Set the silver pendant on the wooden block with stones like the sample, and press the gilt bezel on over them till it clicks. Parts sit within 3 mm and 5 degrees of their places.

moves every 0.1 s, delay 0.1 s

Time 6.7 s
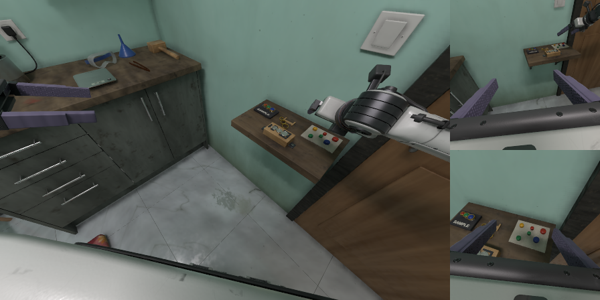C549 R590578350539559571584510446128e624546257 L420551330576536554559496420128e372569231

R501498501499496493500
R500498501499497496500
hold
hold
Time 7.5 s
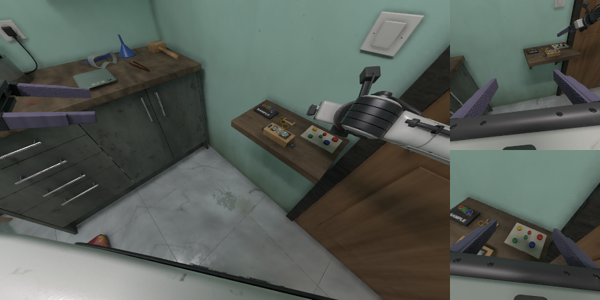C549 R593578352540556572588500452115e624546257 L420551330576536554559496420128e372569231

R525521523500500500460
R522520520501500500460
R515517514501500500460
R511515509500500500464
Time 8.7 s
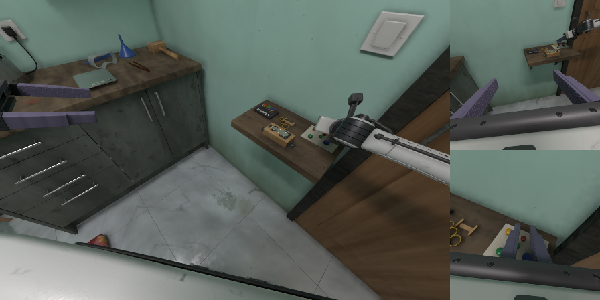C549 R605598364540556572587500451022e623553255 L420551330576536554559496420128e372569231

R500508500
R500515500
R500515500
R501509500
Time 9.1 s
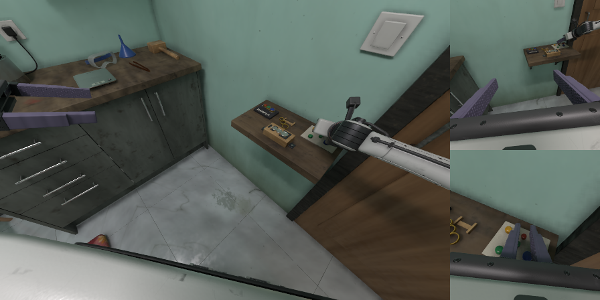C549 R605602364540556572587500452022e623555255 L420551330576536554559496420128e372569231

R500505500
R500502500
hold
R500500500500500500488
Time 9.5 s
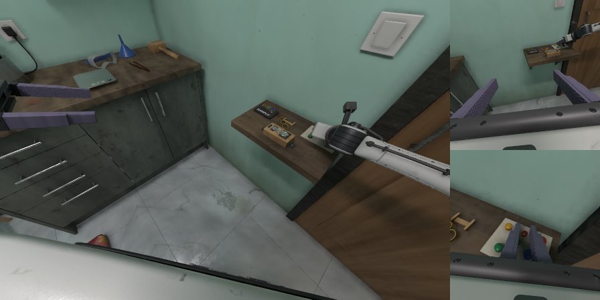C549 R606604364540556572587500451022e623555255 L420551330576536554559496420128e372569231

R500499500
hold
hold
R500500500
R500500500500500500497
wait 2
R500499500
R500493500
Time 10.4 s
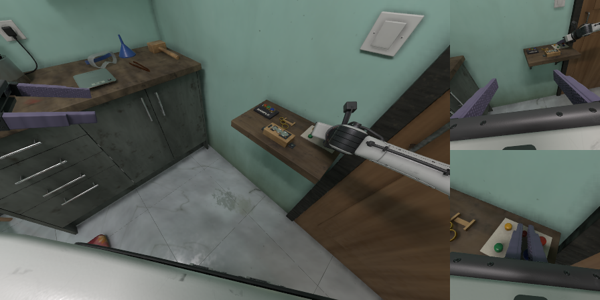C549 R606604364540556572587500451012e623555255 L420551330576536554559496420128e372569231

R499485500
R491476500500497500500
R481471501500494500500
R466479502500492500500
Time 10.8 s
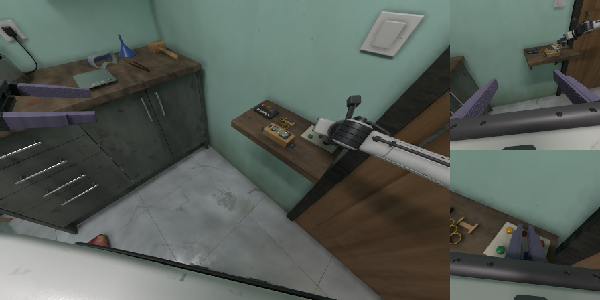C549 R604598364539556573588500453012e623553255 L420551330576536554559496420128e372569231

R453492502500490500500
R448498503500488500500
R447500503500487500500
R447500502500487500500
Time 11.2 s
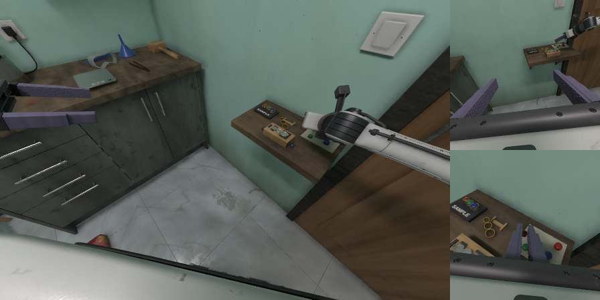C549 R582592365526556579595500469012e619552261 L420551330576536554559496420128e372569231

R448500502500488500500e487501515
R450500502500489501500e485501516
R455502502500491501500e485501515
R468504502500494500500
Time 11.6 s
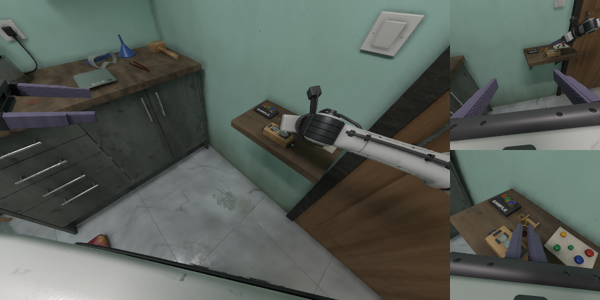C549 R560592366511556582599500486012e613553268 L420551330576536554559496420128e372569231

R481506501500496500500
R491505500
hold
hold
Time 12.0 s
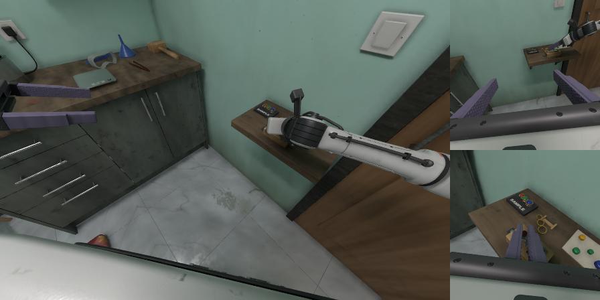C549 R552594366507556582600500491012e610554270 L420551330576536554559496420128e372569231

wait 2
R500503500
R500505500
R500506500
R500505500
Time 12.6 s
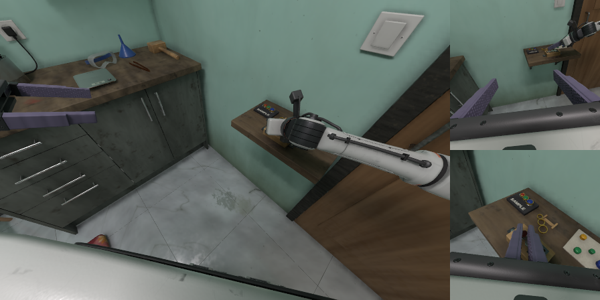C549 R552595366507556582600500491012e611554270 L420551330576536554559496420128e372569231

R500504500
R500503500500500500507
hold
hold
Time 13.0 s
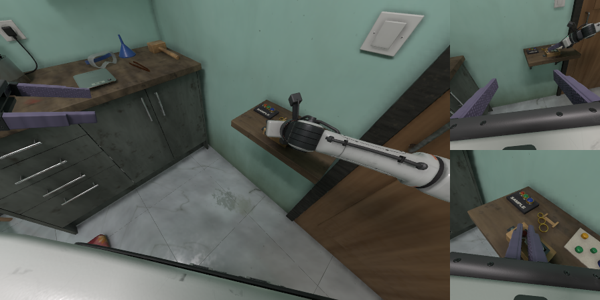C549 R552597366507556583600500491012e610555270 L420551330576536554559496420128e372569231

hold
hold
hold
R500498500
R501493500
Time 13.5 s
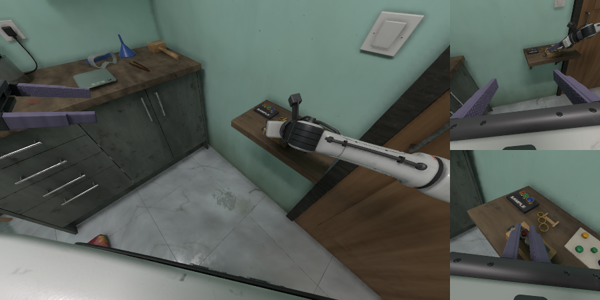C549 R552597366507556582600500491019e610555270 L420551330576536554559496420128e372569231

R504488499500499500506
R517487498500498500500
R530489496500496500500
R539493495500494500500
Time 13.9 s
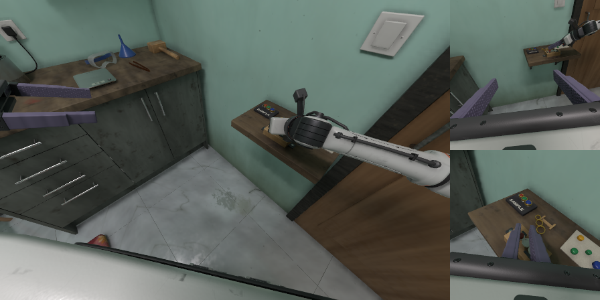C549 R556593366506556582600500493021e614553267 L420551330576536554559496420128e372569231

R544498494500493500500
R545500493500493500500
R545501493500493500500
R541506495500493500500
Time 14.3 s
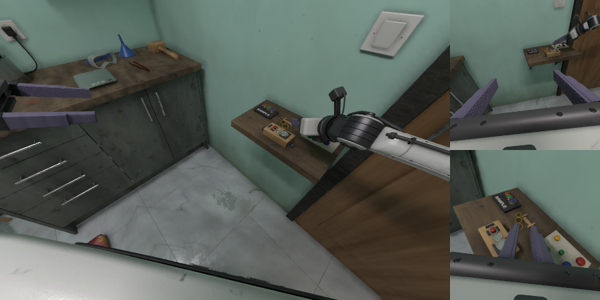C549 R574591363498556583600500503025e627548252 L420551330576536554559496419128e372569231

R534512496500494500500
R520516497499496500500
R507516498
R501510500500499500500
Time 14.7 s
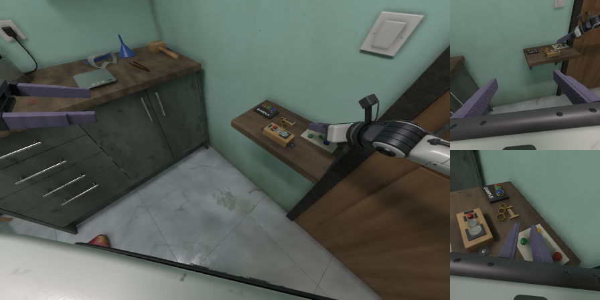C549 R588596361490556582599500512025e632546242 L420551330576536554559496420128e372569231

hold
R500500500
hold
R500501500
R500508500
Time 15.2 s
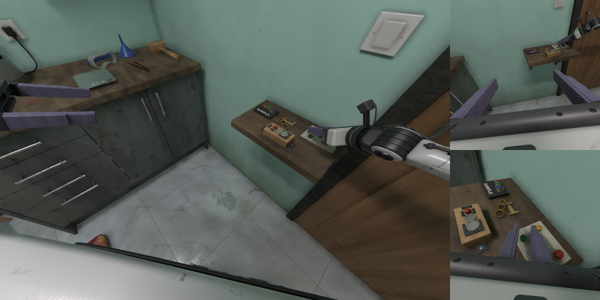C549 R589598361490556582599500512025e632547241 L420551330576536554559496420128e372569231

R500514501
R500514501
R500510500
R500505499
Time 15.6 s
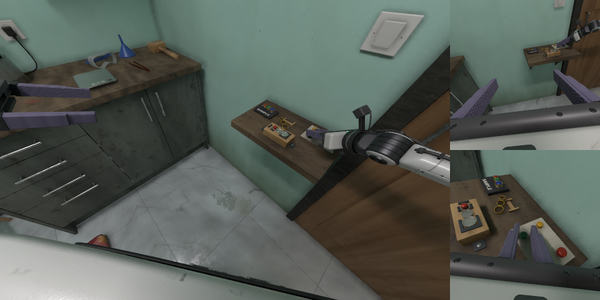C549 R589604361490556582599500512025e631549242 L420551330576536554559496420128e372569231

hold
R500500500
R500500500500500500488
hold
hold
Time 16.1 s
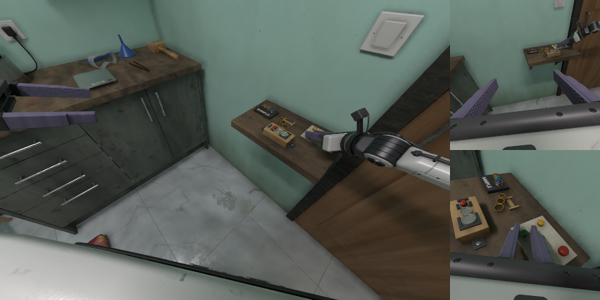C549 R589604361490556582599500513018e631549242 L420551330576536554559496420128e372569231

hold
R500499500
R500492500
R498483500500500500496
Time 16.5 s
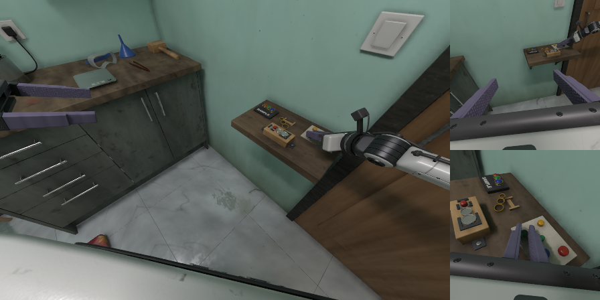C549 R589603361490556582599500512016e632549242 L420551330576536554559496420128e372569231

R488474501
R475471502500499500500
R460481502500497500500
R450493502500496500500
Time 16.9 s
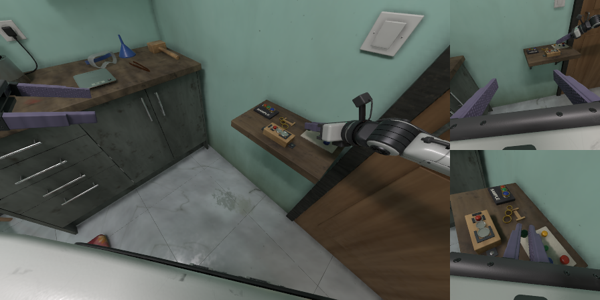C549 R578593361488557582599500515016e630546246 L420551330576536554559496420128e372569231

R447498502500497500500
R451501502500497500500
R464504501
R478507500
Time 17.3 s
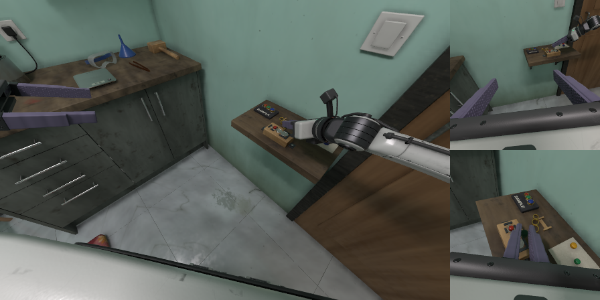C549 R559593362485556581598500519016e625549255 L420551330576536554559496420128e372569231

R490505500
hold
R500500500
hold
R500501500
R500503500
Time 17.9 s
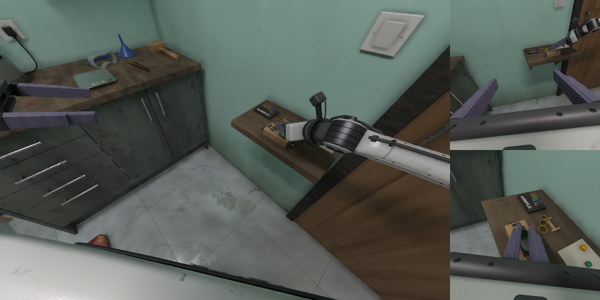C549 R555594362485556581598500519016e622551258 L420551330576536554559496420128e372569231

R500505500
R500505500
R500505500
R500504500
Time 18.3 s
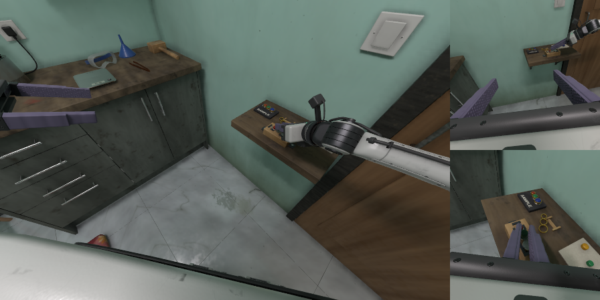C549 R555596362485556581598500519016e622552258 L420551330576536554559496420128e372569231

R500503500500500500510
R499501500500500500507
hold
hold
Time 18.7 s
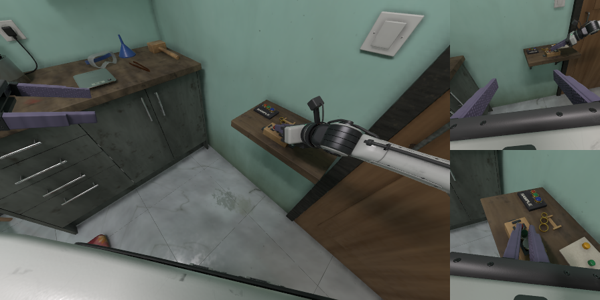C549 R555597362485556581598500519026e622553258 L420551330576536554559496420128e372569231

R501499500
R503493500
R507486498500500500507
R522486495500501500500
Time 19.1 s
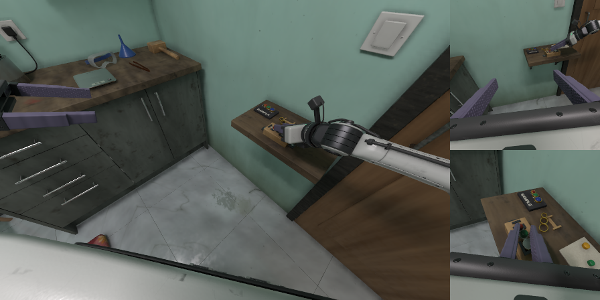C549 R556596362485556581598500519023e622552258 L420551330576536554559496420128e372569231

R539490492500503500500
R549495489500504500500
R553499488500504500500
R554500488499505500500
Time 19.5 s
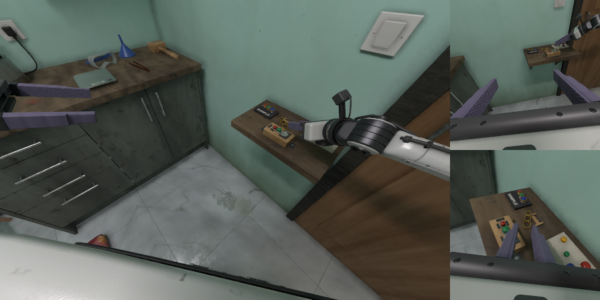C549 R574591358488556582599500514030e631546244 L420551330576536554559496419128e372569231

R553502488499505500500
R550505489500504500500
R545510491500504500500
R528515494
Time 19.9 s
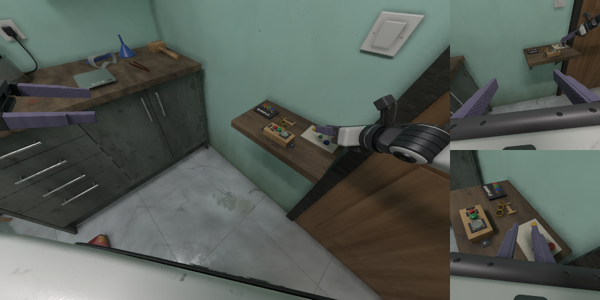C549 R594592354493557582600500508030e635544233 L420551330576536554559496419128e372569231

R510518498500502500500
R502512500
hold
hold
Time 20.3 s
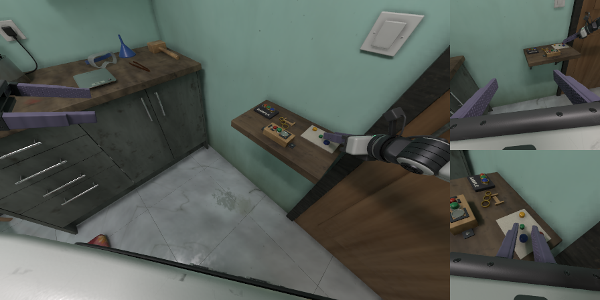C549 R602599352496557582600500505030e636545230 L420551330576536554559496420128e372569231

R500507500
R500514501
R500515500
R500510500
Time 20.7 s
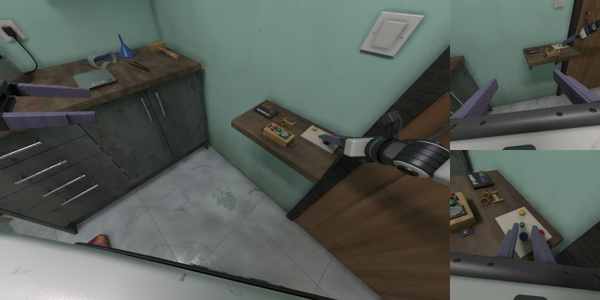C549 R602602352496557582600500505030e636546231 L420551330576536554559496420128e372569231

R501505500
hold
hold
R500500500500500500487
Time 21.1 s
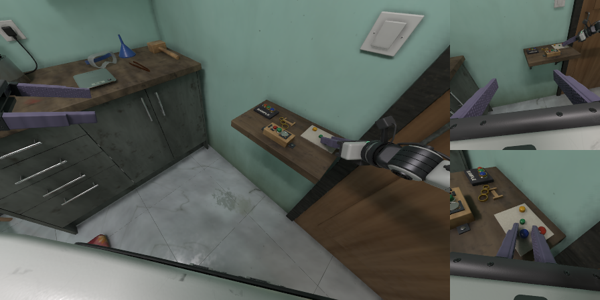C549 R602604352496557582600500505030e635547231 L420551330576536554559496420128e372569231

hold
hold
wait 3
R499499500
R499492500500500500496
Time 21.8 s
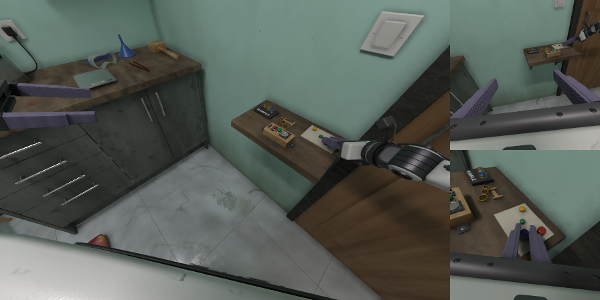C549 R602604352496557582600500505020e635547231 L420551330576536554559496420128e372569231

R498484500
R491475501500499500500
R479471503500497500500
R464480505499496499500e497495516
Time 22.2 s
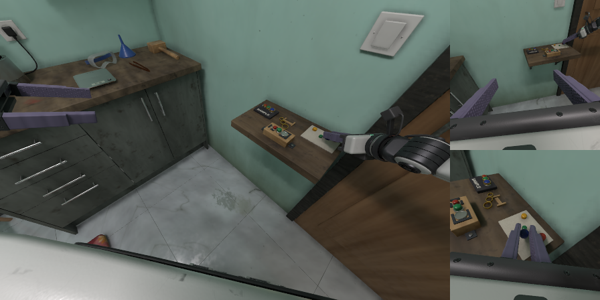C549 R599596353495556582600500506020e636545231 L420551330576536554559496420128e372569231

R453492506500495500500e492500526
R449498507500495500500
R449500507500495500500
R450500507500495500500
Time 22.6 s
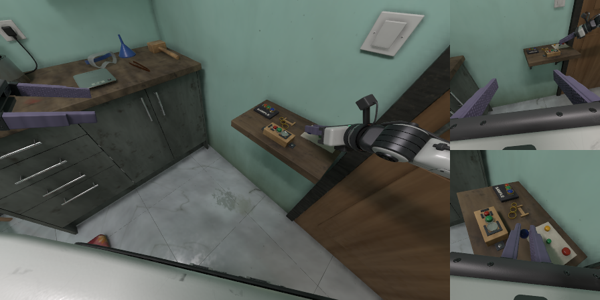C549 R578592355489557581599500513020e633545240 L420551330576536554559496420128e372569231

R454501506500496500500
R467504504501497501500
R480506502501498501500
R491504501
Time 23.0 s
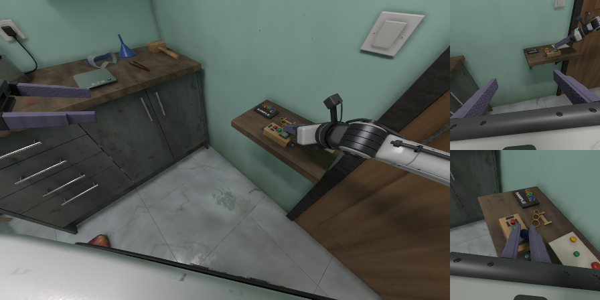C549 R561594357485557581598500519020e627548252 L420551330576536554559496420128e372569231

hold
hold
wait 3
R500503500
R500506501
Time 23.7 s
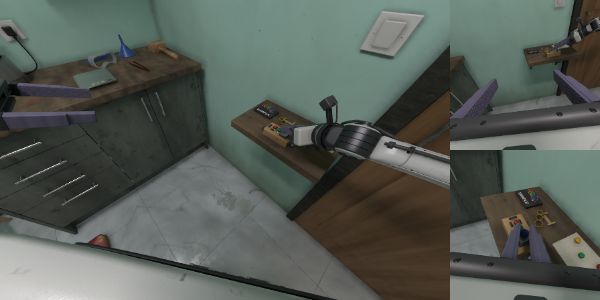C549 R559594358484556581598500519020e626550253 L420551330576536554559496420128e372569231

R500506501
R500505500
R500504499
R500503500499500500510
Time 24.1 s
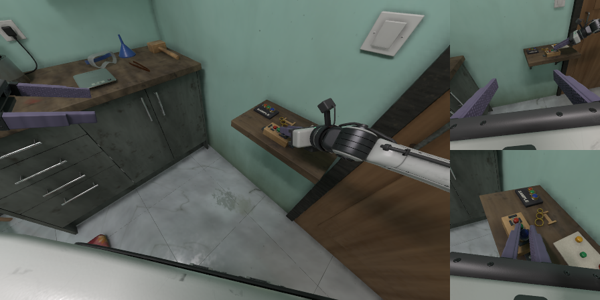C549 R559596358484556581598500519020e626551253 L420551330576536554559496420128e372569231

R500501500499500500507
hold
hold
R500499500
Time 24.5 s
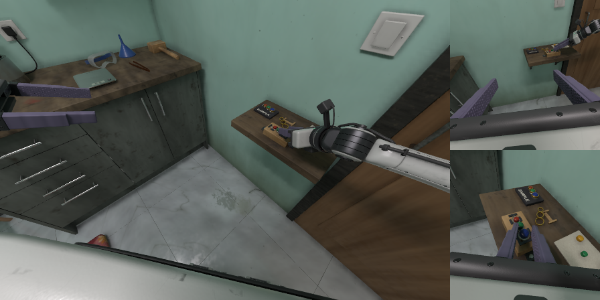C549 R559597358484557580598500519030e625551253 L420551330576536554559496420128e372569231

R500493501
R501487505501502499504
R505487518502507498500
R509490531503512498500
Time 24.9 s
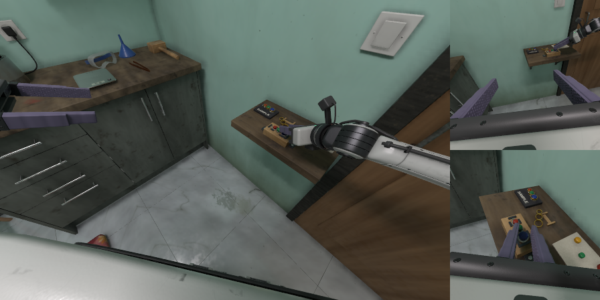C549 R560594359486557581598500518027e625550254 L420551330576536554559496420128e372569231

R511494537503515498500
R511499536503517497500
R511505535504517497500
R510510531504515497500
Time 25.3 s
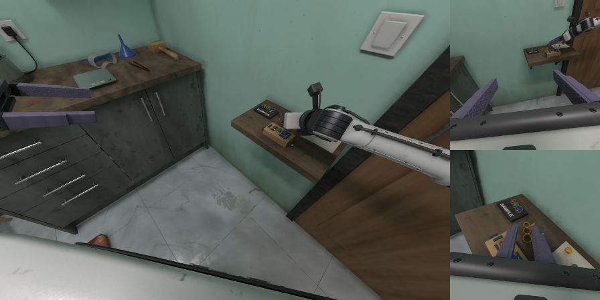C549 R564592376508553584600495493031e612553269 L420551330576536554559496420128e372569231

R506515519502511498500
R502516507501507499500
R501511501
R501504500
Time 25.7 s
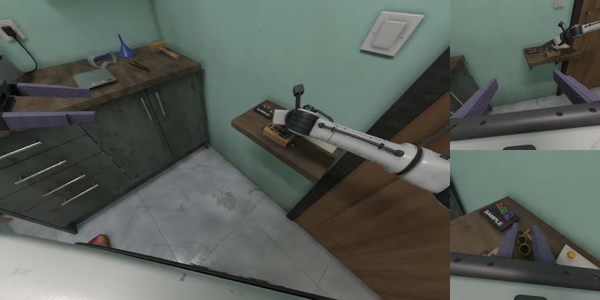C549 R567597383521550584598493479031e605556273 L420551330576536554559496420128e372569231

hold
hold
R500504501498500500500
R500507501495500501500
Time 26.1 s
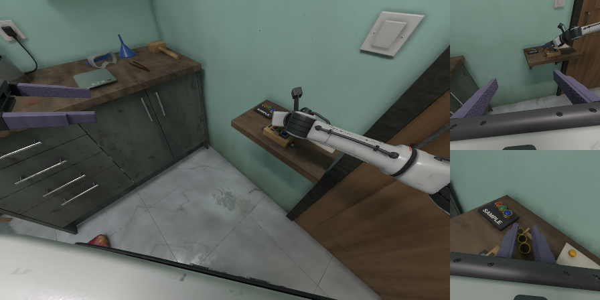C549 R567599383522551583597493479031e605557274 L420551330576536554559496420128e372569231

R499509501495500501500
R499510500495500501500
R500511499
R501508500
